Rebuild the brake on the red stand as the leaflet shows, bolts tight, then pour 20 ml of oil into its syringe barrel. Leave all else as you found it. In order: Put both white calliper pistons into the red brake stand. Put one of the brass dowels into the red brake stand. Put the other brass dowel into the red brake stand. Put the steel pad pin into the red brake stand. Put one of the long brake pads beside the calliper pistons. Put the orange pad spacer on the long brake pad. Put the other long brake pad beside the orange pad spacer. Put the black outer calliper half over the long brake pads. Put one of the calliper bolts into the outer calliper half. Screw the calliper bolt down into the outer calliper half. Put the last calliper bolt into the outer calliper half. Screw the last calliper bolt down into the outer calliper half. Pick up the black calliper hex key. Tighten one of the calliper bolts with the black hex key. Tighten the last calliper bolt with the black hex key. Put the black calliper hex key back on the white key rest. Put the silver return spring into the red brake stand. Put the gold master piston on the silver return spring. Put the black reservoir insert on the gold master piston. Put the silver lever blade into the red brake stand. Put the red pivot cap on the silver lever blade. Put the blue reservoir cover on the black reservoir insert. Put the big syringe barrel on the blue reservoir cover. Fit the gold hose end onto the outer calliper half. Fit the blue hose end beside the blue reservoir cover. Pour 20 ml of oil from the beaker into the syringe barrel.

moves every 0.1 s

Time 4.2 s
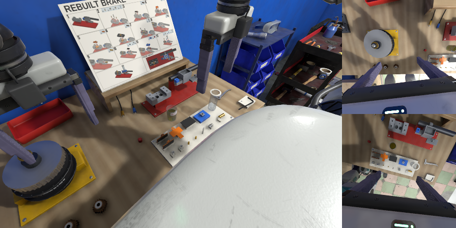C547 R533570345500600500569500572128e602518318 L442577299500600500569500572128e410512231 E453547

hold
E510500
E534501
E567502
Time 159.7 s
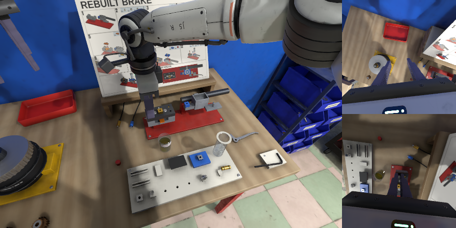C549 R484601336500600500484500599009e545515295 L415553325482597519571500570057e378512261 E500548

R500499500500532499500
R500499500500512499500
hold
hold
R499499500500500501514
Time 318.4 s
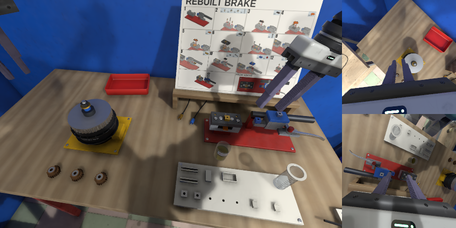C549 R568581325470595495405470501056e625522263 L415553325482597519571499570019e378513262 E500548

R486497497486535506500
R486497497485535506500
R487497497484534505500e501497497
R486497497483534505500
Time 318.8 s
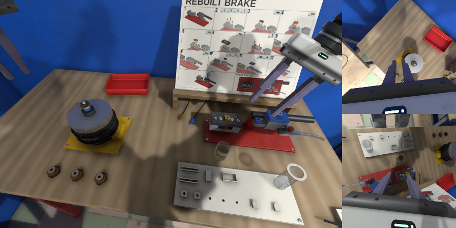C549 R563580324460591493419469549056e625521262 L415553325482597519571499570019e378513262 E500548

R486497497482533505500
R486498497481532505500
R486498497481532505500
R484498497482528504500
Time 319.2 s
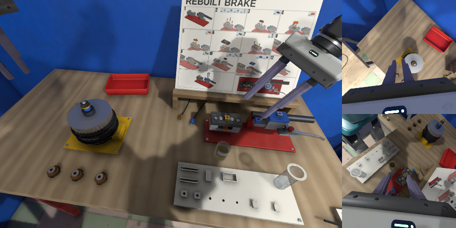C549 R557579323449586491456483588056e626522262 L415553325482597519571499570019e378513262 E500548

R483498496485521503500
R485498496490513502500
R491499498496506501500
hold
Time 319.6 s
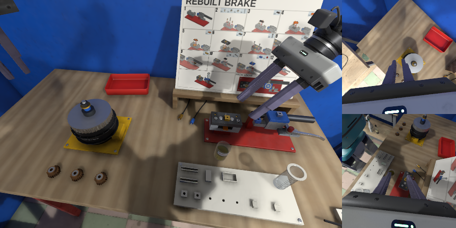C549 R550578322443582490483500599056e625521263 L415553325482597519571499570019e378513262 E500548

hold
hold
B500500493
B500500480
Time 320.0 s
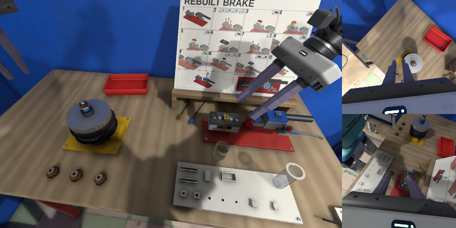C548 R550578322443582490483500599056e625521264 L415553325482597519571499570019e377513261 E500548

R502500499 L501500500 B500500463
L502500501 B500500449
B500500439
B500500434
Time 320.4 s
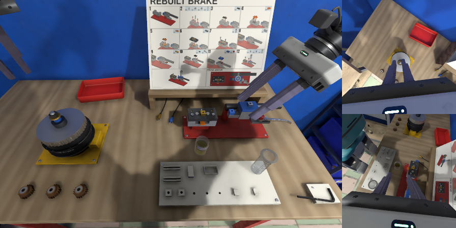C549 R551578321443582490483500599056e626522262 L415553326482597519571499570019e378513262 E500548

B500500432
B500500436
B500500444
B500500456
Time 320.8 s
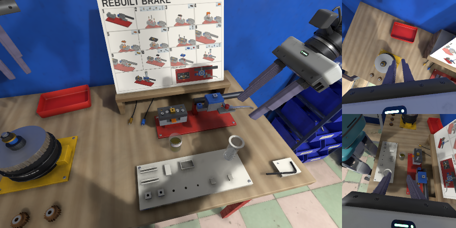C549 R551578321443582491483500599056e625522264 L415553325482597519571499570019e377513260 E500548

B500500471
B500500488
R498500501 L498500499
hold
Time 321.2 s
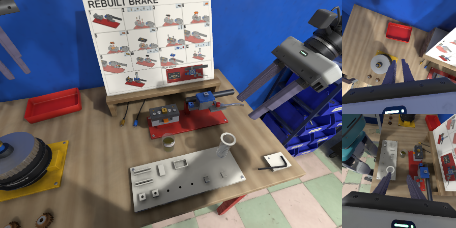C549 R550578322443582490483500599056e626522262 L415553325482597519571499570019e378513262 E500548

hold
R501500500
hold
hold
hold
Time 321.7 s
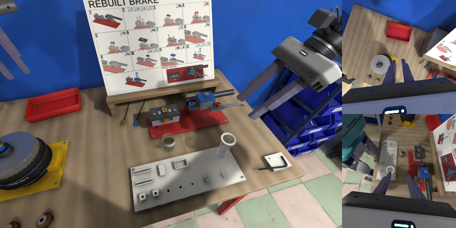C549 R550578322443582490483500599056e625522263 L415553325482597519571499570019e378513262 E500548

R507491500
R515481499
R526470498
R534465496
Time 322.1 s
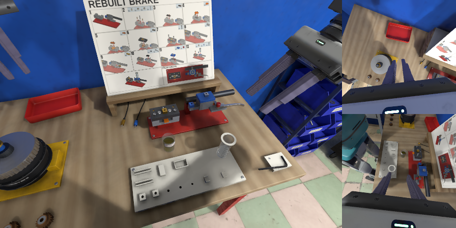C549 R557570321443582491483500599056e627520259 L415553325482597519571499570019e378513262 E500548

R536468495
R532475494
R523489492
R512504491
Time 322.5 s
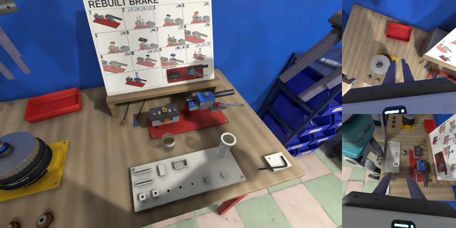C549 R570560318443582491483500599056e630520254 L415553325482597519571499570019e378513262 E500548

R498521490
R486535490
R477544491
R472548492e501508501
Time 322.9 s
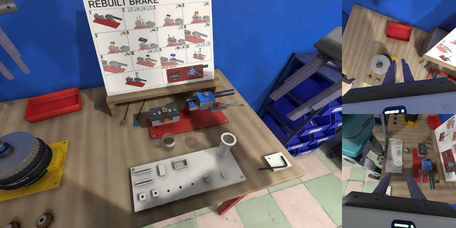C548 R565573314443582490483500599056e632525251 L415553325482597519571499570019e377513262 E500548

R470550492e499507505
R469549493e497507509
R470545493
R474539495
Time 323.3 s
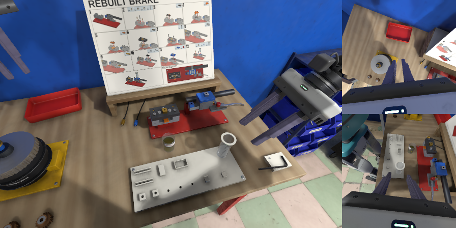C548 R554592311443582490483500599056e631528255 L415553325482597519571499570019e378513262 E500548

R481528497
R488517498
R493510499
R495508499
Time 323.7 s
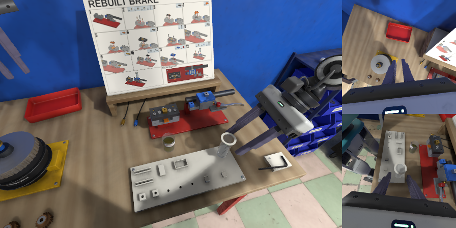C549 R546603310443582490483500599056e629529259 L415552325482596519571499570019e378513262 E500548

hold
R499501499
hold
hold
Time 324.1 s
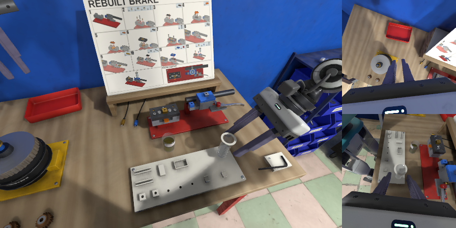C549 R545604310443582490483500599056e629530259 L415552325482596519571499570019e378513262 E500548

R497505500
R494510500
R490515499
R489517498
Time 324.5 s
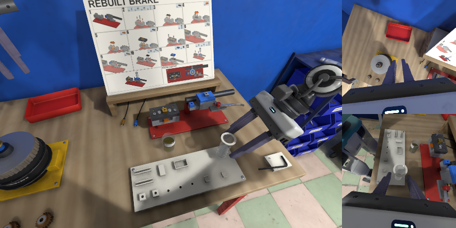C549 R543608309443582490483500599056e628531262 L415552325482597519571499570019e378513262 E500548

R489516498
R491512499500501500500
R495507499
hold
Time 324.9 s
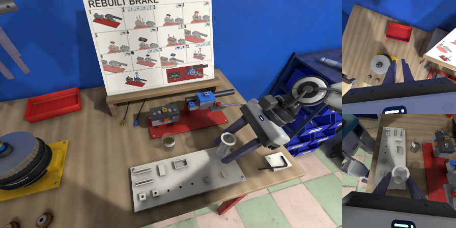C549 R539614309443582490484500599056e626532264 L415553325482597519571499570019e378513262 E500548

hold
hold
R500500500500500500460
R500500500500500500460
R500500500500500500460
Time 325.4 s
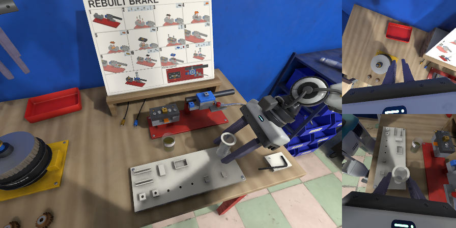C549 R539614309443582491484500599055e626532264 L415552325482597519571499570019e378513262 E500548

R500500500500500500460
R500500500500500500467
hold
R500496500
R501489500
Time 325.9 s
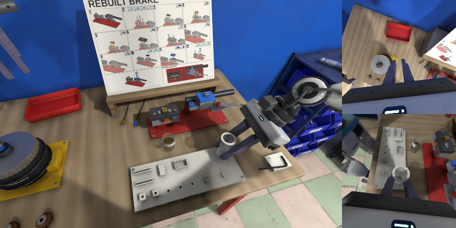C549 R539613309443582491484500599030e626532264 L415552325482597519571499570019e378513262 E500548

R500481504
R498474509
R495468518
R493462530e486484517
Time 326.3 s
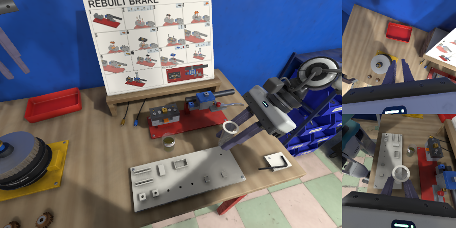C548 R538602313443582491484500599030e625529265 L415552325482596519571499570019e378513262 E500548

R490462538e479482524
R489464544
R489468547
R488471549
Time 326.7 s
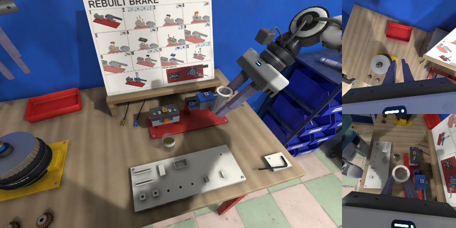C549 R534587331443582490484501599030e614522277 L415553325482596519571499570019e378513262 E500548

R488479547
R490489542
R493499532
R496508519
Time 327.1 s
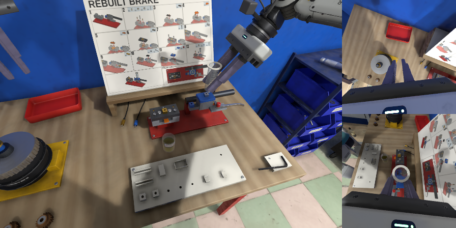C549 R530580348443582490483501599030e600522288 L415553325482596519571499570019e378513262 E500548

R499510509
hold
hold
hold
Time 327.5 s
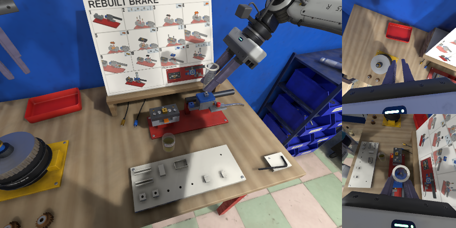C549 R529583351443582491484500599030e598524289 L415553325482596519571499570019e378513262 E500548

R500502500
R500504500
R500505499
R501504500
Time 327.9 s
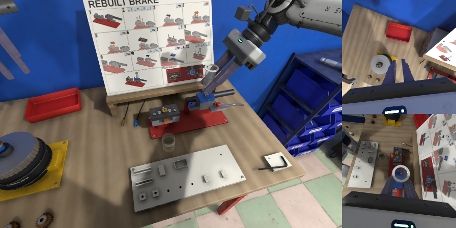C549 R529585351443582491484500599030e598524289 L415553325482597519571499570019e378513262 E500548

hold
R500502500
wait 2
R500503500
R500506500
